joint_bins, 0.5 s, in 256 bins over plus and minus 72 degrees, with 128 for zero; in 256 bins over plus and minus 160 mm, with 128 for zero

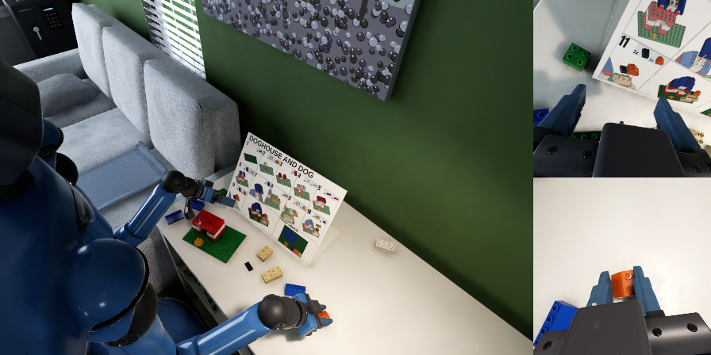R joints 24 -7 131 2 -79 -2, 477 -384 41, 65 -26 -72, -37 -93 0, 31. L joints -10 -3 136 0 -93 29, 491 139 76, 63 -12 -76, 21 -93 32, 94. Torso joints 498. Base. Camera 126 -548 978, 45 53 -72, 76 -65 0

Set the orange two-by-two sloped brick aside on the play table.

128 125 124 128 134 128 0 128 128 128 128 128 128 255 128 128 128 128
